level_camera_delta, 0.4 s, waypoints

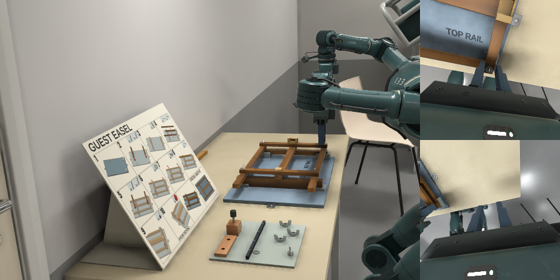R 428 348 1903, 0 100 1, 31 -1 95, 30. L 359 465 1665, 0 100 0, 30 0 95, 24. Base. Camera 1323, -2 26 97, 100 6 0

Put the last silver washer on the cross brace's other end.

R500500500 L500490499500500500500 B500500500
